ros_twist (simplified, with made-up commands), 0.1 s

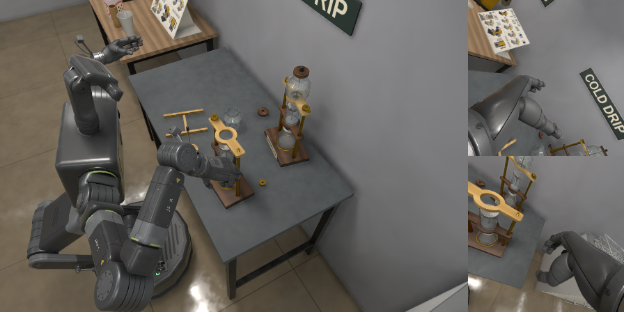R 412 -258 366, 0 0 -100, 99 16 0, 45, tips 15 17 124, 24 77 125, 7 77 125, -10 40 66, -22 39 60. L 198 490 369, 95 -30 12, -31 -95 7, 96, tips 15 12 123, 21 -106 124, 4 -106 125, -13 -107 122, -28 -104 102. Base. Camera 336 -750 1138, 14 59 -79, 97 -23 0

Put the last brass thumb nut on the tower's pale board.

right_twist: {linear: {x: 0.033, y: 0.012, z: -0.056}, angular: {x: 0.00, y: 0.00, z: 0.22}}
right_gripper: {position: 0.045}
right_thumb: {thumb_x: 0.000, thumb_y: 0.000, thumb_z: 0.000}
right_index: {index_x: 0.000, index_y: 0.000, index_z: 0.000}
right_middle: {middle_x: 0.000, middle_y: 0.000, middle_z: 0.000}
right_ring: {ring_x: 0.000, ring_y: 0.000, ring_z: 0.000}
right_little: {little_x: 0.000, little_y: 0.000, little_z: 0.000}
left_twist: {linear: {x: -0.003, y: 0.003, z: -0.001}, angular: {x: 0.00, y: 0.00, z: 0.00}}
left_gripper: {position: 0.096}
left_thumb: {thumb_x: 0.000, thumb_y: 0.000, thumb_z: 0.000}
left_index: {index_x: 0.000, index_y: 0.000, index_z: 0.000}
left_middle: {middle_x: 0.000, middle_y: 0.000, middle_z: 0.000}
left_ring: {ring_x: 0.000, ring_y: 0.000, ring_z: 0.000}
left_little: {little_x: 0.000, little_y: 0.000, little_z: 0.000}
cmd_vel: {linear: {x: 0.000, y: 0.000}, angular: {z: 0.00}}
